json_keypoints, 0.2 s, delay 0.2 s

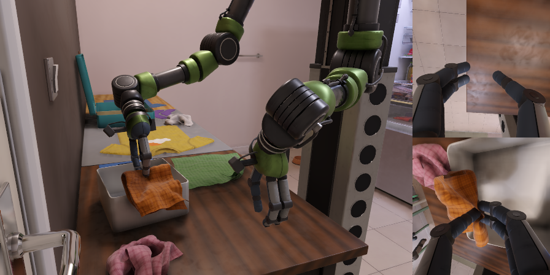R 547 59 123, -6 34 -94, 16 -93 -34, 0, tips 0 -9 145, 12 4 146, -12 3 146. L 340 316 112, 0 0 -100, 2 -100 0, 36, tips 0 27 146, 12 -26 146, -12 -26 146. Base. Camera 627 792 425, -31 -91 -28, -95 32 1
{"right": {"points": [554.7, 18.1, 235.2, 545.9, 67.9, 126.0, 549.1, 49.4, 119.1], "thumb": [0.0, -9.3, 144.7], "index": [11.5, 3.8, 146.3], "middle": [-11.5, 2.6, 146.1]}, "left": {"points": [340.5, 316.2, 232.0, 340.8, 288.3, 112.0, 339.5, 344.3, 112.0], "thumb": [0.0, 27.3, 145.5], "index": [11.5, -25.8, 146.5], "middle": [-11.5, -25.8, 146.4]}, "base": [0.0, 0.0, 0.000]}

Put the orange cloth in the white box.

{"right": {"points": [560.9, -17.5, 218.3, 555.9, 9.0, 101.0, 559.2, -10.5, 98.1], "thumb": [0.0, 18.8, 127.7], "index": [11.5, -17.4, 133.6], "middle": [-11.5, -18.0, 134.1]}, "left": {"points": [340.7, 316.0, 232.0, 340.9, 288.1, 111.9, 339.6, 344.2, 112.0], "thumb": [0.0, 27.6, 145.0], "index": [11.5, -25.6, 146.6], "middle": [-11.5, -26.2, 146.5]}, "base": [-0.1, 0.1, 0.000]}
